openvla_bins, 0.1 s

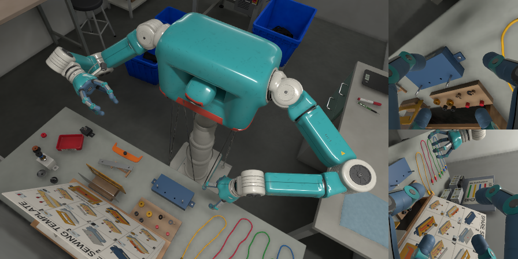R -297 -84 793, 72 69 -3, -37 34 -86, 72, tips 0 -47 123, 39 0 123, 0 39 123, -39 0 123. L 78 237 875, -45 36 82, 82 52 22, 80, tips 0 48 124, 45 0 123, 0 -45 123, -45 0 123. Base. Camera 1855, 8 -55 -83

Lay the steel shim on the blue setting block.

127 135 130 123 115 129 118 128 131 128 128 128 128 128 128 128 128 128 128 128 128 128 128 128 128 165 128 127 128 126 128 128 128 130 128 130 128 128 128 128 128
